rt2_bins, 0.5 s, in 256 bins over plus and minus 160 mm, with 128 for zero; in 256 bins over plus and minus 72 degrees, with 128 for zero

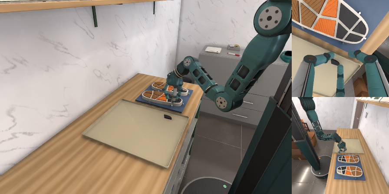R 351 -284 90, 5 4 -100, -92 40 -3, 42, tips 0 -27 152, 28 16 154, -24 14 152. Base. Camera 416 602 622, 9 -85 -51, -99 -11 1

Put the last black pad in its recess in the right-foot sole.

0 148 182 102 124 133 133 187 128 128 128 128 128 128 128 128 128 128 128 128
